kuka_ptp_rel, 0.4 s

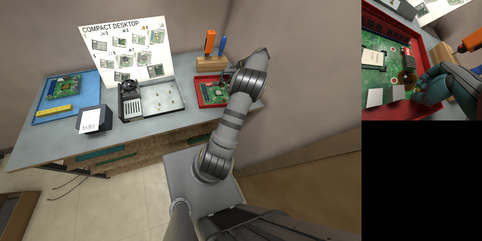R joints 37 40 -12 71 47 71 -98, 488 -279 18, 0 0 -100, 82 58 0, 16, tips 13 25 104, 18 54 105, 4 54 105. Torso joints 379. Base. Camera 4 139 534, 48 -14 -86, -28 -96 0

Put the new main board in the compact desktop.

GRIP(3.0)
SET_thumb({thumb_x 0.1, thumb_y 6.5, thumb_z 0.0})
SET_index({index_x 0.0, index_y -6.2, index_z 0.0})
SET_middle({middle_x 0.0, middle_y -7.8, middle_z 0.1})
